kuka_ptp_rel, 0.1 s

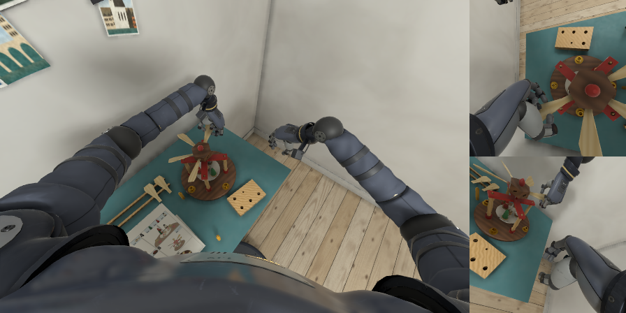R joints 36 35 -47 104 52 -65 -8, 520 -100 263, 5 -3 -100, 58 81 1, 30, tips 15 25 124, 24 69 125, 7 70 126, -9 40 65, -21 39 60. L joints 56 23 -57 64 59 -88 -54, 585 203 226, -5 53 -85, -6 85 53, 15, tips 17 -24 106, 17 -66 108, 6 -43 71, -10 -40 63, -21 -40 57. Torso joints 881. Base. Camera 118 11 818, 52 8 -85, 15 -99 0

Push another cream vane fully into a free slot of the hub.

R: GRIP(29.5)
L: GRIP(12.7)
